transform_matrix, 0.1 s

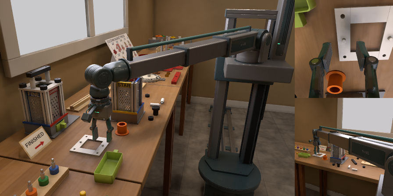R 859 -578 48, 0 0 -100, -1 -100 0, 42. Base. Camera 1564 -239 508, -90 -22 -37, -24 97 2
matrix: 1.000 -0.014 -0.004 0.859 -0.014 -1.000 -0.001 -0.578 -0.004 0.001 -1.000 0.048; gripper: 0.042
base: 0.000 0.000 0.000

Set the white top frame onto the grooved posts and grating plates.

matrix: 1.000 -0.014 -0.003 0.859 -0.014 -1.000 -0.001 -0.578 -0.003 0.001 -1.000 0.039
